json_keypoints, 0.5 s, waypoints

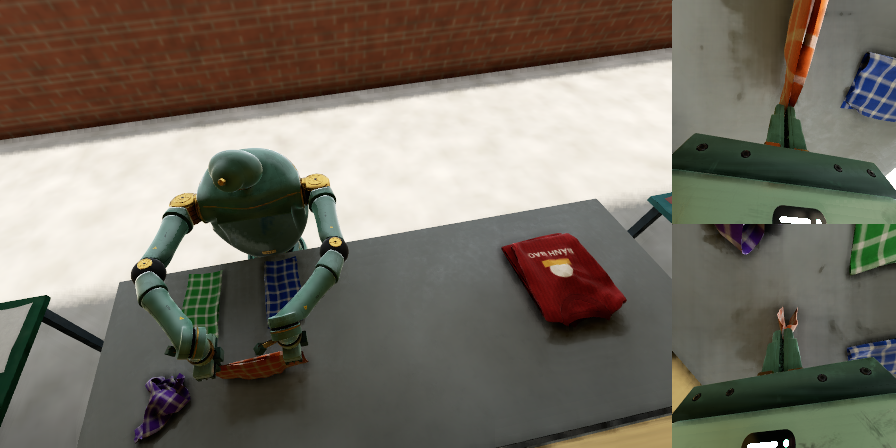R 665 -145 935, 0 -2 -100, -100 -1 0, 3. L 665 95 939, 1 0 -100, -100 -1 -1, 3. Base. Camera 1002 205 1955, -62 7 -78, 17 99 -4
{"right": {"points": [664.8, -142.5, 1055.3, 676.6, -145.4, 935.4, 654.0, -145.5, 935.3]}, "left": {"points": [664.5, 95.4, 1058.6, 654.0, 95.0, 938.5, 676.6, 95.3, 938.6]}, "base": [0.0, 0.0, 0.000]}

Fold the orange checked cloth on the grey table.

{"right": {"points": [643.7, -136.1, 1091.2, 653.7, -136.6, 971.2, 634.2, -140.9, 971.3]}, "left": {"points": [600.2, 96.6, 1093.8, 590.5, 94.3, 973.7, 610.6, 98.9, 973.8]}, "base": [0.2, 0.3, 0.000]}
